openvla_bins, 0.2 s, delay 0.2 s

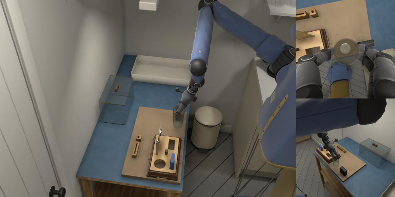R 192 71 1856, -30 63 72, 40 -60 69, 62, tips 0 -43 177, 15 42 178, -15 42 178. Base. Camera 1463, 2 -75 -66

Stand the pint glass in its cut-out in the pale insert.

119 120 93 128 128 128 79 128 128 128 128 128 128 128 128 128 128 128 128
